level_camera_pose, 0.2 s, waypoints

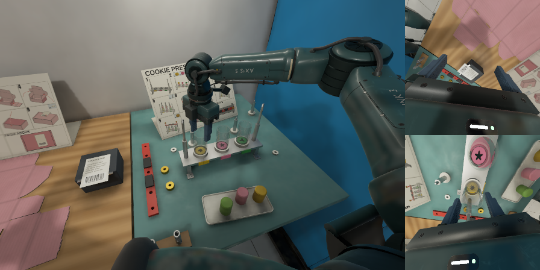R -7 354 415, 0 100 0, 68 0 -73, 55. L -452 215 186, 0 100 0, -74 0 67, 110. Base. Head -19 41. Camera 511, 0 66 75, 100 0 0
R498588354500600500568500427055 L387554296500600500426500567110 B500500500 E500500

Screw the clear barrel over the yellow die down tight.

R498588354500600500567500426041 E499500
